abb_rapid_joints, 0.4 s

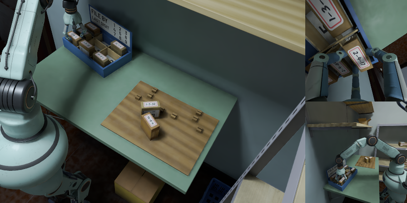R joints -26 47 74 -3 55 -82, 546 267 92, -1 0 -100, -33 94 0, 47, tips 0 -31 145, 31 16 147, -26 13 145. Torso joints 310. Base. Camera -302 -671 1047, 57 28 -78, 53 -85 8
MoveAbsJ [-25.7,46.8,73.9,-2.6,55.1,-82.1], vmax, fine, tool0;
g_MoveTo 47.2;
Set_thumb [0.0,-31.2,145.3];
Set_index [30.6,16.4,146.7];
Set_middle [-25.9,13.0,145.4];
Set_torso [310.1];
Set_base [0.0,0.0,0.0];

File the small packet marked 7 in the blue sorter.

MoveAbsJ [-25.7,46.8,73.9,-2.6,55.1,-82.0], vmax, fine, tool0;
g_MoveTo 53.9;
Set_thumb [0.0,-33.4,145.4];
Set_index [33.8,18.7,146.7];
Set_middle [-29.1,15.1,145.6];
Set_base [0.0,-0.1,0.0];
